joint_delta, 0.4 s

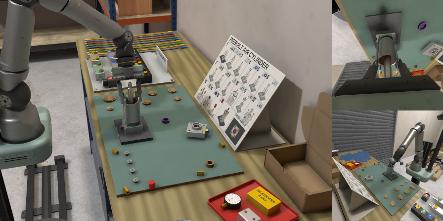R joints 29 12 32 119 -40 60 -63, 447 -104 1011, -1 -47 -88, 100 -1 0, 54. Torso joints 488. Base. Camera 242 -1351 1667, 23 84 -49, 96 -27 -1

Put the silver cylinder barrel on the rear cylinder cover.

R498506497509491486506497
